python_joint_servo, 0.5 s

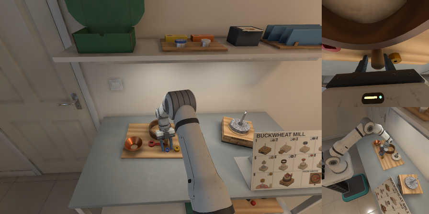R joints -11 59 81 -2 70 -2, 572 89 28, -48 -12 -87, 24 -97 0, 45. Torso joints 599. Base. Camera 11 147 784, 79 -3 -61, -3 -100 0
arm.servo_j([-0.185, 1.033, 1.409, -0.031, 1.217, -0.035])
arm.gripper.move(0.045)
torso.move(0.599)
base.move(0.000, 0.000, 0.000)

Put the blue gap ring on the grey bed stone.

arm.servo_j([-0.186, 1.035, 1.406, -0.031, 1.217, -0.035])
arm.gripper.move(0.005)
